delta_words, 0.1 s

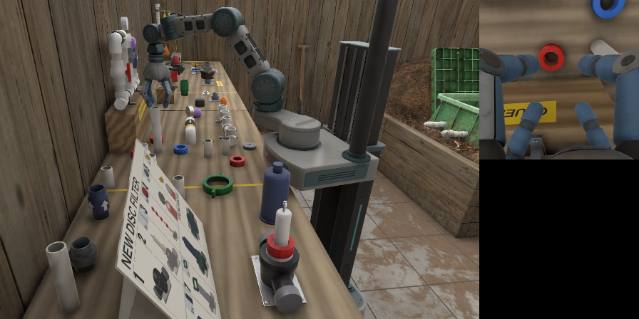R -316 375 1320, -1 100 -2, -65 -2 -76, 65, tips 0 -42 158, 42 0 158, 0 42 157, -42 0 157. Base. Camera 558, 2 43 90, 100 -4 0

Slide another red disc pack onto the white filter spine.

R left 18 down 61 away 13 tipnear 1 ccw 1 tipleft 4t500500499i500500499m500500500r500500500 B500500500
